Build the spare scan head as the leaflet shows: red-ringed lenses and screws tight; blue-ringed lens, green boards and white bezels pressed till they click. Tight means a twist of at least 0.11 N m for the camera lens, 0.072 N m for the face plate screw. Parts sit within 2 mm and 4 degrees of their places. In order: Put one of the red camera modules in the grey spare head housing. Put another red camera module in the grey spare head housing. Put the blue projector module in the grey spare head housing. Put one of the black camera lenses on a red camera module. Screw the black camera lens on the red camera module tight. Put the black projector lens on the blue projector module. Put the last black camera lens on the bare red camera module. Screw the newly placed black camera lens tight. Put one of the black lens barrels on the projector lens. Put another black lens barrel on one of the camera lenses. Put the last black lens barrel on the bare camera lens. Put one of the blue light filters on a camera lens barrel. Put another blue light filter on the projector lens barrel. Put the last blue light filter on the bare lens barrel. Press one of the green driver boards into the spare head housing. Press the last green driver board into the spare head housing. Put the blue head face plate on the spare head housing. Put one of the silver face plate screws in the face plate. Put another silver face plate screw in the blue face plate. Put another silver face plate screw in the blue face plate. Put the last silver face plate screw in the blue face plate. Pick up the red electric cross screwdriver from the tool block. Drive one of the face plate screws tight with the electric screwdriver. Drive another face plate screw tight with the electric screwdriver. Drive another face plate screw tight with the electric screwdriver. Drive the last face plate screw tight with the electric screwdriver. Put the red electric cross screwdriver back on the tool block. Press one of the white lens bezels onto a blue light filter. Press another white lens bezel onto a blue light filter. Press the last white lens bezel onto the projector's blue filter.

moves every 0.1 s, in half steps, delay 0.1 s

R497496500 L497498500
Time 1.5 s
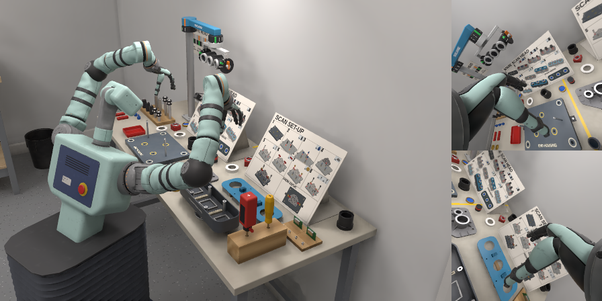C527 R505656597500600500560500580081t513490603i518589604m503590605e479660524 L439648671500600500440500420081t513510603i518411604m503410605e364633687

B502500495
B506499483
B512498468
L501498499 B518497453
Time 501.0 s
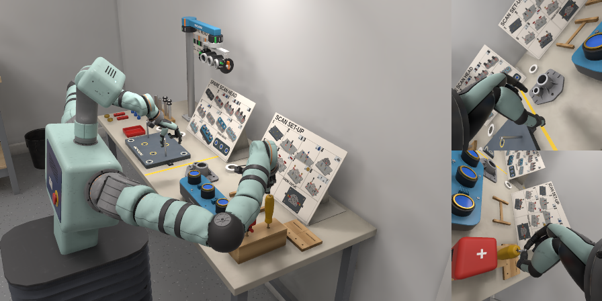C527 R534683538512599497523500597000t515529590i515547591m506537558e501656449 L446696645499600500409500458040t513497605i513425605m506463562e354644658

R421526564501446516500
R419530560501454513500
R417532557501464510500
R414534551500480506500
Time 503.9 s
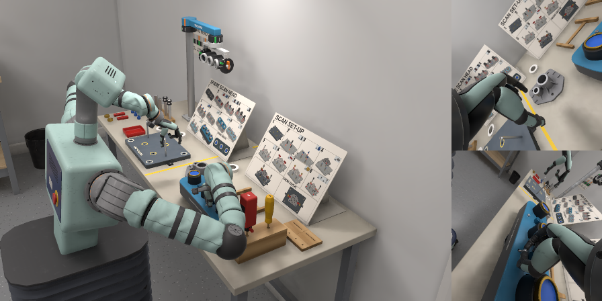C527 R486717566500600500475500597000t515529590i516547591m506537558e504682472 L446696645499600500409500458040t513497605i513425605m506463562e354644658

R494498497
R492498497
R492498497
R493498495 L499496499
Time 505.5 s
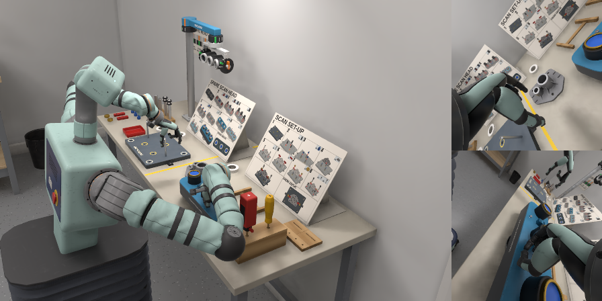C527 R485717565500600500475500597000t515531589i516546591m506536560e503683472 L446696645499600500409500458040t513497605i513425605m506463562e354644658

Rt500495501m499500502
hold
Ri500502500
hold
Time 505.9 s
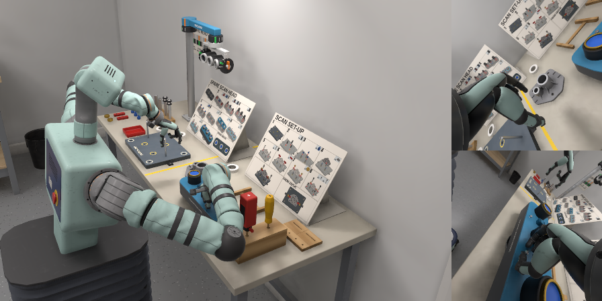C527 R485717565500600500475500597009t515524591i515554592m505536563e503683472 L446696645499600500409500458040t513497605i513425605m506463562e354644658

hold
R499496499i499501500
R501482499
R506464500
R507458502
R506462500
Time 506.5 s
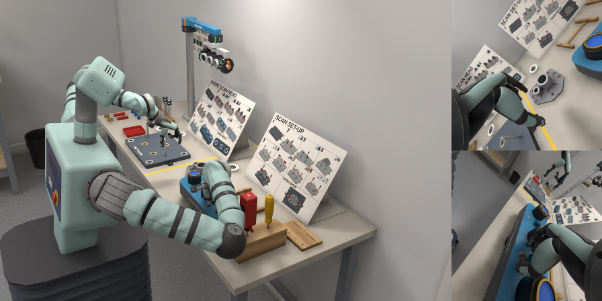C527 R486714566500600500475500597009t515524591i514555592m505536563e504680472 L446696645499600500409500458040t513497605i513425605m506463562e354644658

R504474499i500499500
R501488499500502500500
hold
hold
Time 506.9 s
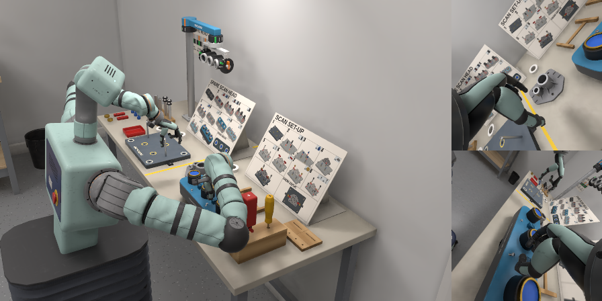C527 R487708566500600500475500597009t515524591i514555592m505536563e505677473 L446696645499600500409500458040t513497605i513425605m506463562e354644658

R499500496
R500502494
R500502494
hold
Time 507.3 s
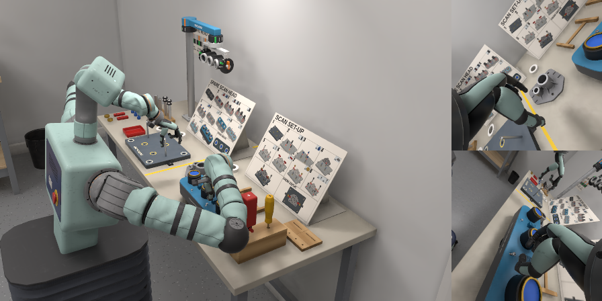C527 R487709566500600500475500597009t515524591i514555592m505536563e505677472 L446696645499600500409500458040t513497605i513425605m506463562e354644658

hold
hold
Rt500505500i501495500
R499496499
Ri501495500
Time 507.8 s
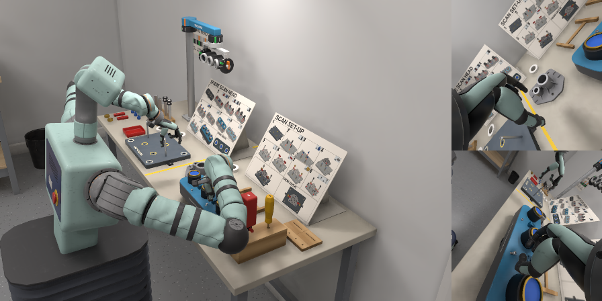C527 R487709565500600500475500597006t515526591i515553592m505536563e505677472 L446696645499600500409500458040t513497605i513425605m506463562e354644658

Ri500496500
hold
Rt500501500
Rt500499499i500498499
Rt500501499i500497499m500500498
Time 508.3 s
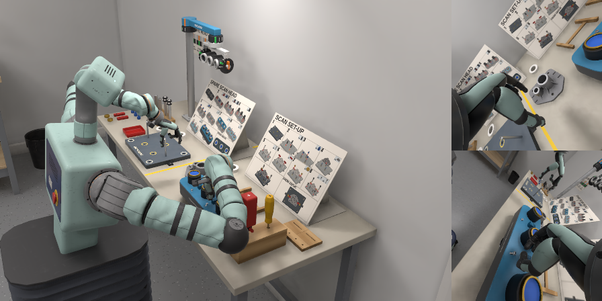C527 R487709565500600500475500597001t515529590i515548592m505536562e505677472 L446696645499600500409500458040t513497605i513425605m506463562e354644658

Rt500500499i500499500m501500500
Rt500502499i500498499m500500499
Rt500502500i500501500m500500501
hold
Rt500501501
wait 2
R501502499
R504506499
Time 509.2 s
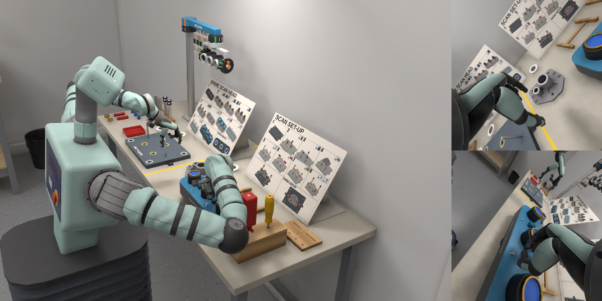C527 R487709565500600500475500597000t515531591i516548592m505536562e505677472 L446696645499600500409500458040t513497605i513425605m506463562e354644658

R504510499501498499500
R507514499
R507516499
R504516499
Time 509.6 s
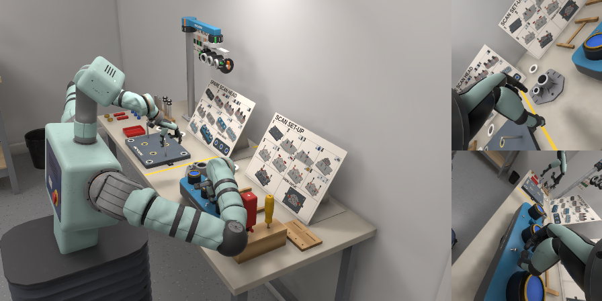C527 R489712566500600501475500597000t515531591i516548592m505536562e504679472 L446696645499600500409500458040t513497605i513425605m506463562e354644658

R501516499
R499512499
R497508500
R499508499
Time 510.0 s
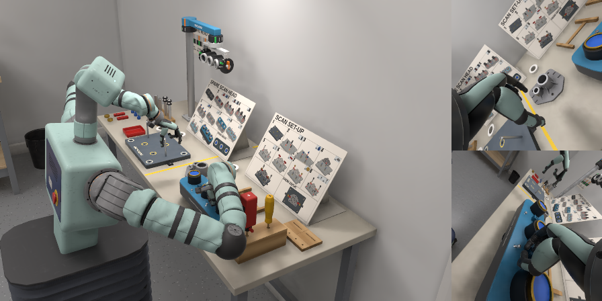C527 R489716566500600501475499597000t515531591i516547591m505536562e503681471 L446696645499600500409500458040t513497605i513425605m506463562e354644658

hold
hold
hold
hold
R496498498497500500500i499501501
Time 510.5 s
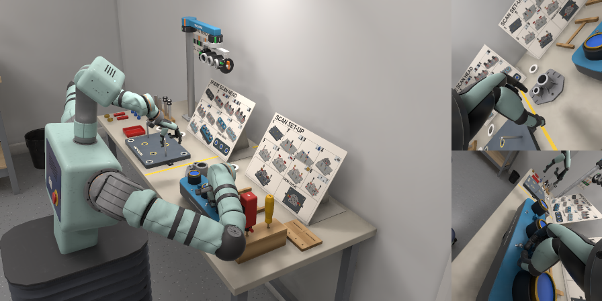C527 R489717566500600501475499597000t515531591i516547591m505536562e503682471 L446696645499600500409500458040t513497605i513425605m506463562e354644658

R493498498
R492496500
R490496498i500501500
R492496497
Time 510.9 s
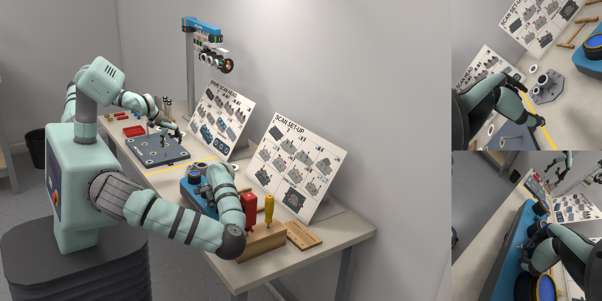C527 R488717566500600500475500597000t515531591i515547592m505536562e503682472 L446696645499600500409500458040t513497605i513425605m506463562e354644658

R493496498
R493496498
R494496497
R494494497
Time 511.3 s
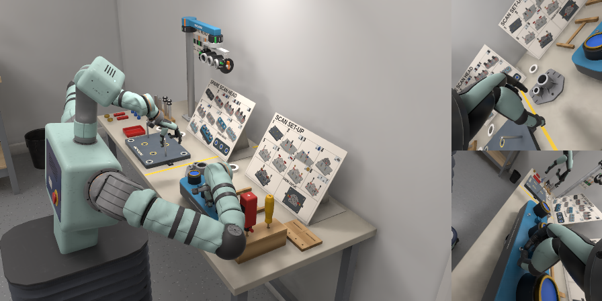C527 R487717565500600500475500597000t515531591i515548592m505536562e503682472 L446696645499600500409500458040t513497605i513425605m506463562e354644658

R494494497
R499496499
R503496500i500499500
R504496499
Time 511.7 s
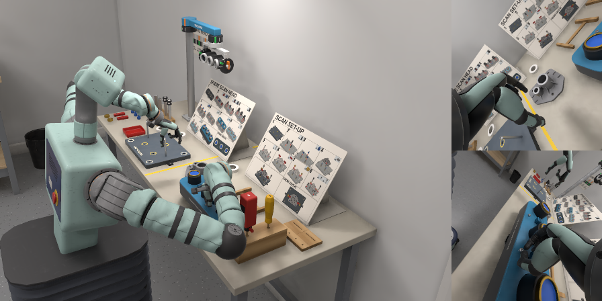C527 R486716565500600499475501597000t515531591i515548592m505536562e503681472 L446696645499600500409500458040t513497605i513425605m506463562e354644658

R504494499
R501492499
R500492500
R499492499
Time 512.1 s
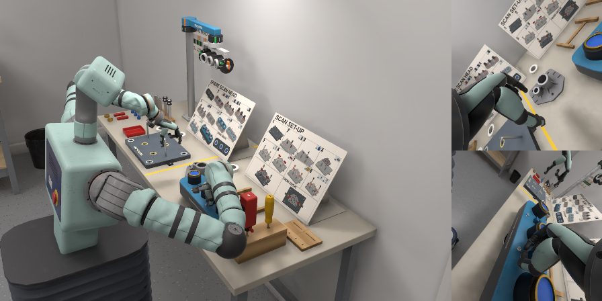C527 R487715565500600500475501597000t515531591i515548592m505536562e504681472 L446696645499600500409500458040t513497605i513425605m506463562e354644658

R499492499
hold
R500496497
hold
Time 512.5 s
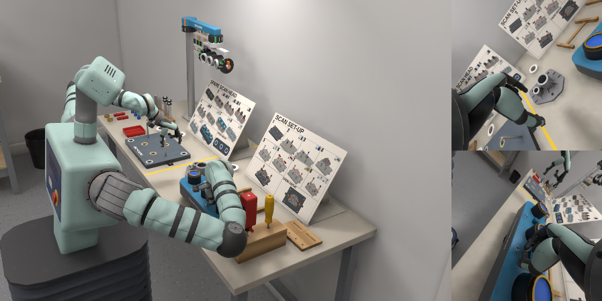C527 R487715566500600500475501597000t515531591i515548592m505536562e504680472 L446696645499600500409500458040t513497605i513425605m506463562e354644658

hold
R497484497
R496472498500502500500
R496472498
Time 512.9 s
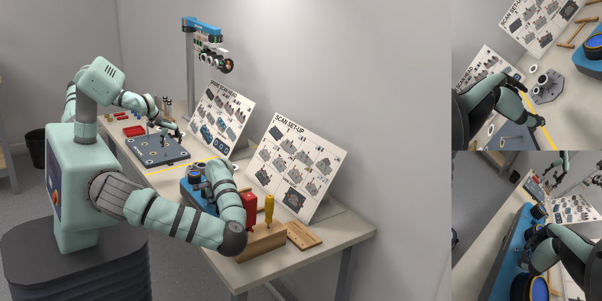C527 R487713565500600500475500597000t515531591i515548592m505536562e504679472 L446696645499600500409500458040t513497605i513425605m506463562e354644658

R497478497
hold
R499494499
hold
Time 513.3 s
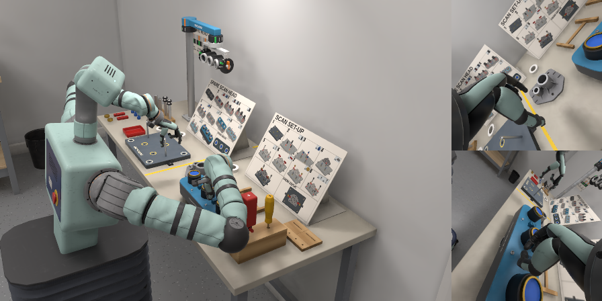C527 R487709565500600499475501597000t515531591i515548592m505536562e505677472 L446696645499600500409500458040t513497605i513425605m506463562e354644658

hold
R499482499t500497500i500503500
R500462497t500492500i499508500
R500444497t499487500i498513499
R497436497t499484500i498516499
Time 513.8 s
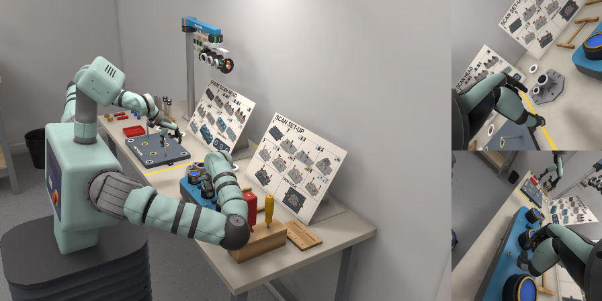C527 R487705565500600499476501597002t515529591i515550592m505536562e506674473 L446696645499600500409500458040t513497605i513425605m506463562e354644658

R497448497t498484503i498518503e505476506
R499464499t499484507i499516507
R499482499501500501500t499489506
R499494499
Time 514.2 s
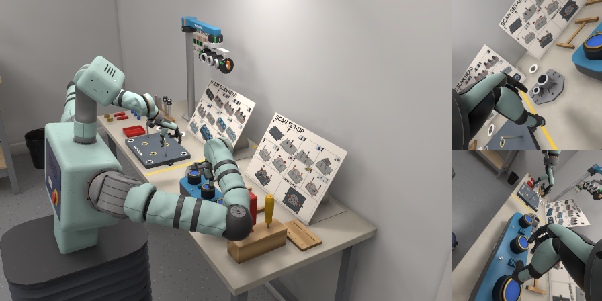C527 R487695565500600500475501597031t513510594i513571595m505536562e507667474 L446696645499600500409500458040t513497605i513425605m506463562e354644658

hold
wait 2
Rt500496502i500505500m500501504
Rt500485503i501516498m499511520
Rt500474499i503526495m498540534
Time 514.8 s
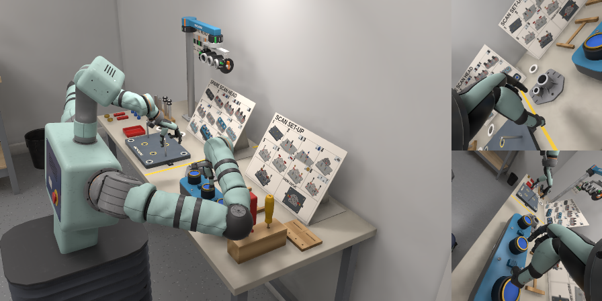C527 R487694565500600500475500597041t513503598i513577599m505536563e507667474 L446696645499600500409500458040t513497605i513425605m506463562e354644658

Rt500470490i505527492m498566525
Ri504519492m499564508
hold
Ri501504498
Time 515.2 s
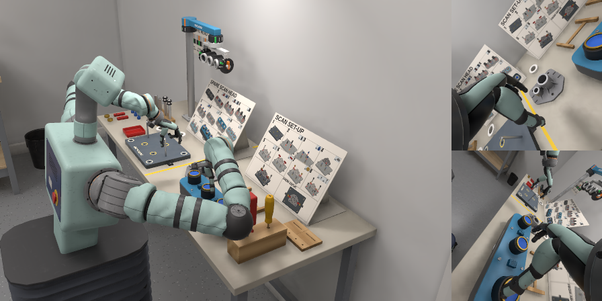C527 R487694565500600500475500597081t513476595i517606592m503594597e507667474 L446696645499600500409500458040t513497605i513425605m506463562e354644658

Rt500498497
R500496497500502500500t500502502i500498502m501498502
R502492493500512500500t500509507i500491507m501491507
R508486485500524500500t500512509i500488509m500489509
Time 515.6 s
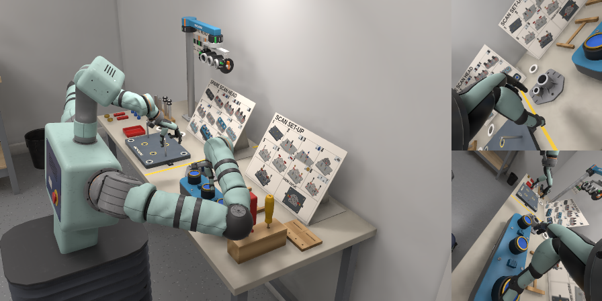C527 R487694565500600500476500597081t513469590i518610590m503609592e507667474 L446696645499600500409500458040t513497605i513425605m506463562e354644658

R524472467500538500500t500510507i500488508m500488508
R539456448500548500500t500506504i500488508m500488508
R547448436500552500500t500503502i500489507m500488506
R548446431500550500500t500504502i500489505m500488503
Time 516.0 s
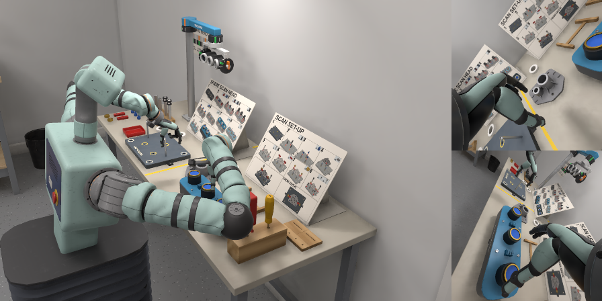C527 R492688559500600500504500600081t513481598i518596600m504596602e507660465 L446696645499600500409500458040t513497605i513425605m506463562e354644658

R551448431499552499500t500505503i500486503m500488501
R551448431499554499500t500507503i500488501m500488500
R550446433500552500500t500507503i500491499m500494500
R550446433499550499500t500510502i500498499m500495500
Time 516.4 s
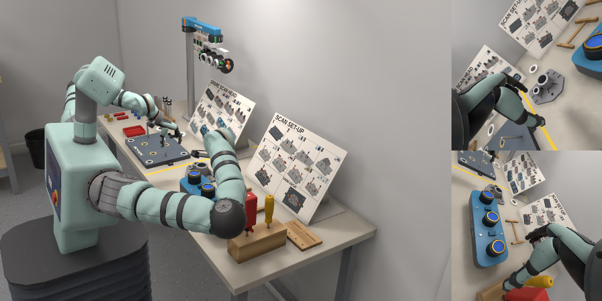C527 R504677544500600500543500590081t513486602i518580606m504581605e501647450 L446696645499600500409500458040t513497605i513425605m506463562e354644658

R551450434499550499500t500510502i500499500
R547460438499550501500t500508501
R535492452499548501500t500507500i500499500
R521524470499540499500t500502500i500499500
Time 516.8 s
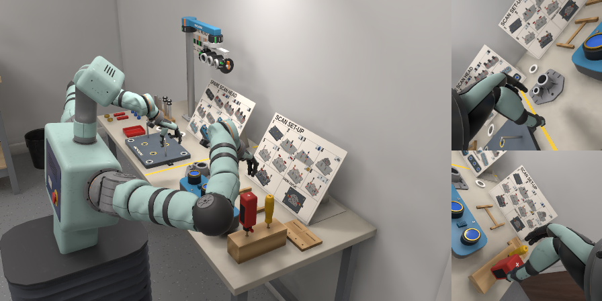C527 R515667530499600500574500567067t513497604i518577605m504576605e493638441 L446696645499600500409500458040t513497605i513425605m506463562e354644658

R509536486499524499500t500504500i500496500m500498500
R502532496t500502500i501500500m500499500
R497518500i500501500m500500501
Rm500501500
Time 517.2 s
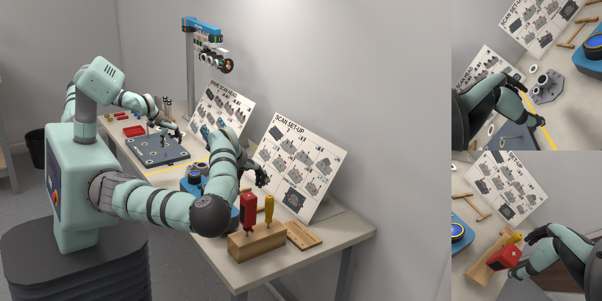C527 R519674526500600500586500551060t513502604i518574605m504575605e492638439 L446696645499600500409500458040t513497605i513425605m506463562e354644658

hold
hold
R501514504
R501534510
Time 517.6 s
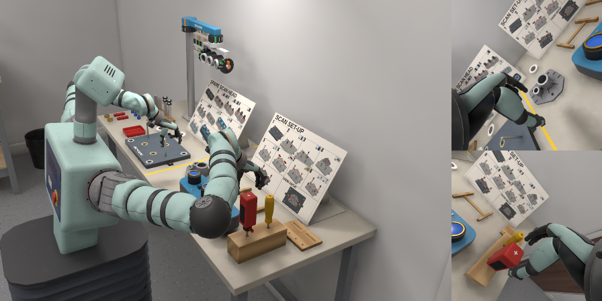C527 R519675526500600500586500551061t513503604i518576605m504576605e492639439 L446696645499600500409500458040t513497605i513425605m506463562e354644658

R500550508
R500558503
R499550499
R497536497
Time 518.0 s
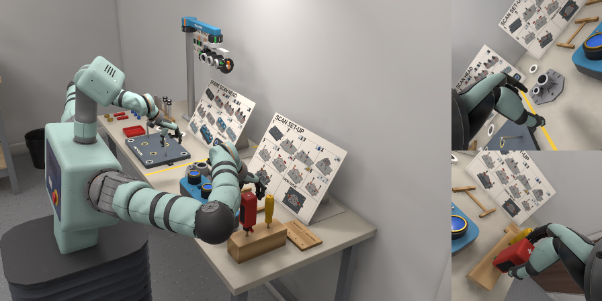C527 R519687528500600500586500551061t513503604i518576605m504576605e494643441 L446696645499600500409500458040t513497605i513425605m506463562e354644658

R496522498
R497514500
R499506499
hold
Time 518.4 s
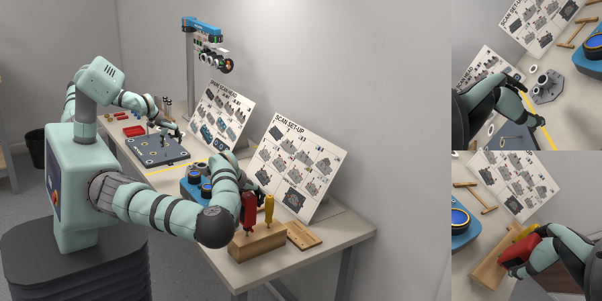C527 R519692528500600500586500551061t513503604i518576605m504576605e495646440 L446696645499600500409500458040t513497605i513425605m506463562e354644658

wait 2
Rt500506500i500494500m500495500
hold
Rm500495500
Rt500505500i500495500m500495500
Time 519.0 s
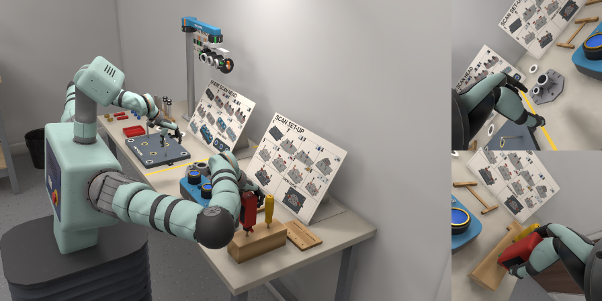C527 R519692527500600500586500551053t513506604i518572605m504573605e495646440 L446696645499600500409500458040t513497605i513425605m506463562e354644658

Rt500505500i500495500m500495500
Ri500495500m500495500
Rt500504500i500495500m500495500
Rt499504500i500495500m500495500
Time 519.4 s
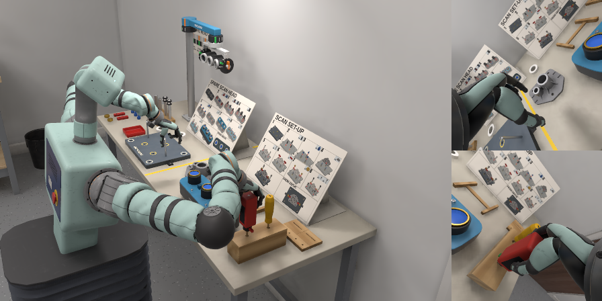C527 R519692528500600500586500551043t513512604i517566605m504567605e495646440 L446696645499600500409500458040t513497605i513425605m506463562e354644658

Rt499500500i500501500m500495500
Rt500508499i500496499m500498499
Rt501518497i500490498m500496499
Rt502526494i500484497m500493498
Rt502524494
Rt502524494i499483497m500490498
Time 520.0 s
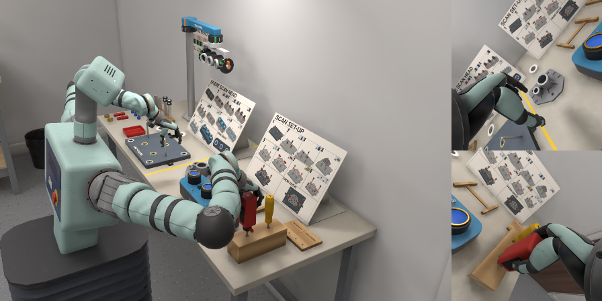C527 R519692527500600500586500551037t513515604i518564605m504565605e495646440 L446696645499600500409500458040t513497605i513425605m506463562e354644658

Ri499483496
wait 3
R499486499
R499466499
R499438499
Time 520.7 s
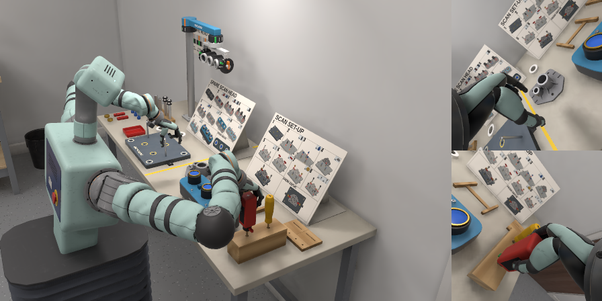C527 R519691527500600500586500551036t513514605i517563605m503564605e495646440 L446696645499600500409500458040t513497605i513425605m506463562e354644658

R497410500
R496396504499498499500
R492396512499496499500
R486412535500492500500
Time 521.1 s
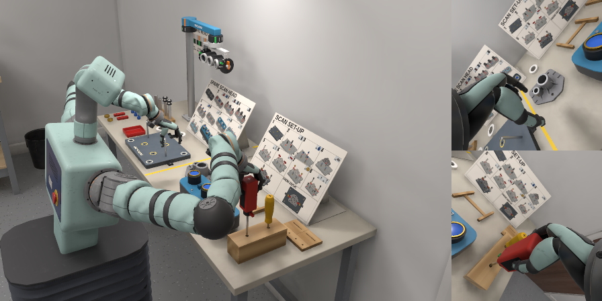C527 R519674528500600500586500552036t513514605i517563605m503564606e494639441 L446695645499600500409500458040t513497605i513425605m506463562e354644658

R476436563500490500500
R468456581500490500500
R466468588500490500500
R465470589501488499500
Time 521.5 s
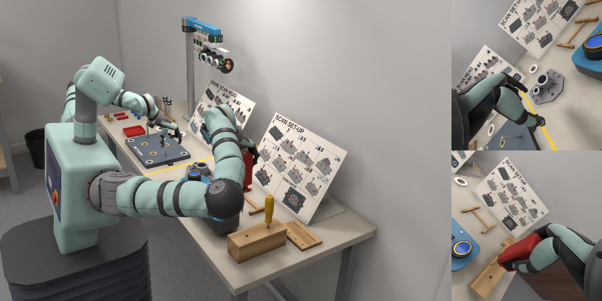C527 R514660540500600499582501557036t513514605i517563605m503564606e501635455 L446696645499600500409500458040t513497605i513425605m506463562e354644658

R462468586501488499500
R462466586501490499500
R465468586503490500500
R470486577503490500500e506502578
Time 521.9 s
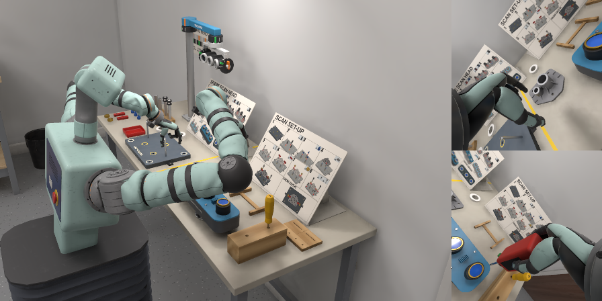C527 R506654560500600499577500564036t513514605i517563605m503564606e505630476 L446696645499600500409500458040t513497605i513425605m506463562e354644658

R475516558501490499500e509524560
R483534535501492499500
R494534511503494500500
R499524499
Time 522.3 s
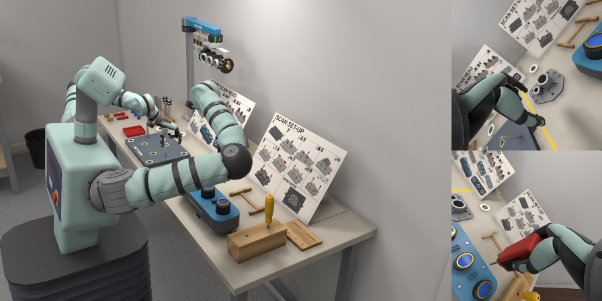C527 R501657574501600499572500569036t513514605i517563605m503564606e506633489 L446696645499600500409499458040t513497605i513425605m506463562e354644658

hold
hold
hold
hold
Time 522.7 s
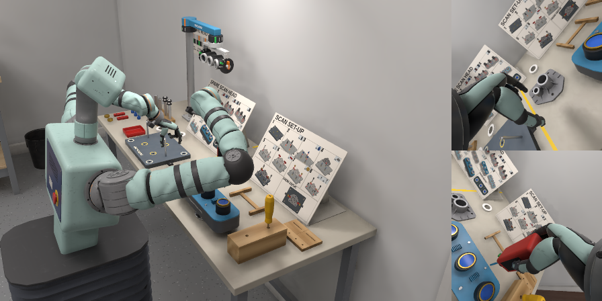C527 R501660574500600500571500570036t513514605i517563605m503564606e507635489 L446696645499600500409500458040t513497605i513425605m506463562e354644658

R500506497499500501500
R501518499
R503530500496500501500
R503536500
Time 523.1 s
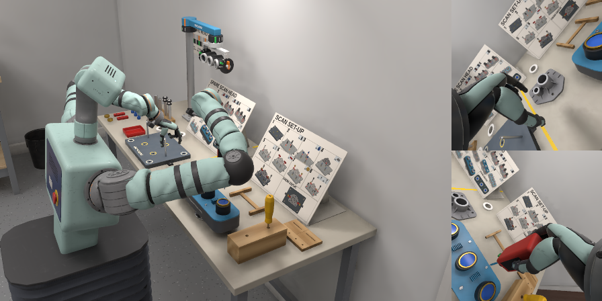C527 R501663575500600499571501570036t513514605i517563605m503564606e507637489 L446696645499600500409500458040t513497605i513425605m506463562e354644658

R503530500499500501500
R499516499
R497504497
hold
